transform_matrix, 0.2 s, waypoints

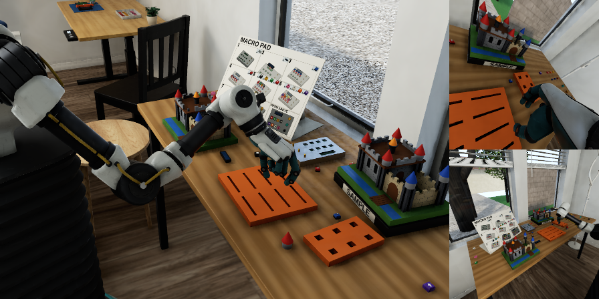R 505 -485 119, 0 -2 -100, 32 -95 2, 42, tips 15 19 124, 24 75 125, 6 76 125, -10 40 66, -22 39 59. Base. Camera -240 -1040 728, 61 61 -50, 71 -71 0
matrix: 0.947 0.322 0.004 0.505 0.322 -0.947 -0.018 -0.485 -0.002 0.018 -1.000 0.119; gripper: 0.042; thumb: 0.015 0.019 0.124; index: 0.024 0.075 0.125; middle: 0.006 0.076 0.125; ring: -0.010 0.040 0.066; little: -0.022 0.039 0.059
base: 0.000 0.000 0.000

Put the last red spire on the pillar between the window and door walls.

matrix: 0.950 0.312 0.004 0.473 0.312 -0.950 -0.016 -0.525 -0.002 0.016 -1.000 0.102; ring: -0.010 0.040 0.064; little: -0.021 0.039 0.059
base: 0.001 0.000 -0.001
